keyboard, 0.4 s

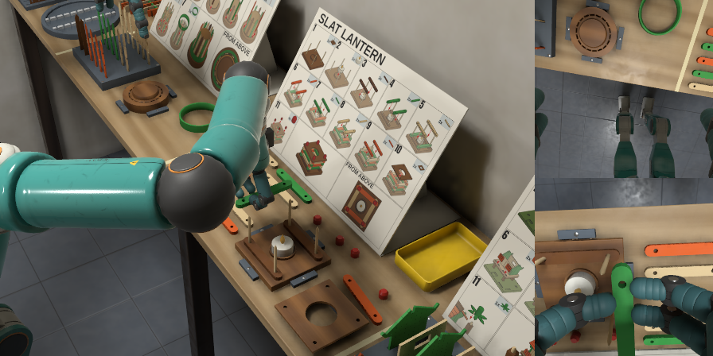R -32 850 965, 0 100 0, -54 0 84, 10, tips 0 -15 129, 12 13 131, -12 13 131. L -284 690 1327, 0 100 0, 63 0 -77, 126, tips 0 75 145, 12 -74 147, -12 -74 147. Base. Camera 953, 0 64 77, 100 0 0

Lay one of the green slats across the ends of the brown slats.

R> d9 f10 s16 x10
